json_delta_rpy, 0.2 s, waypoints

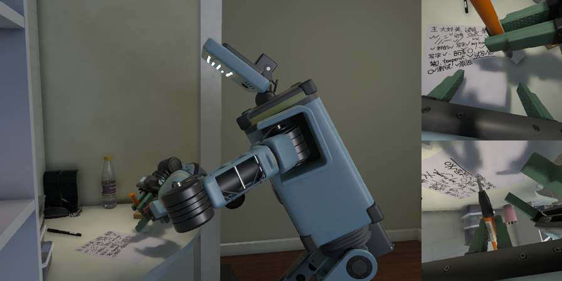R 544 83 119, 34 79 -51, -92 39 -1, 14. L 493 101 71, 61 -37 -71, -52 -85 0, 96. Base. Camera 137 1272 506, 13 -98 -13, -99 -13 0

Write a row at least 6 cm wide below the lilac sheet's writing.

{"right": {"position": {"x": 0.6, "y": -0.2, "z": -0.3}, "rotation": {"roll": 0.0, "pitch": -0.9, "yaw": 0.1}, "grip": 0.00}, "left": {"position": {"x": 0.1, "y": -0.2, "z": 0.0}, "rotation": {"roll": 0.0, "pitch": 0.5, "yaw": 0.0}}, "base": {"forward": -2.4, "left": 4.2, "turn_left": 1.3}}
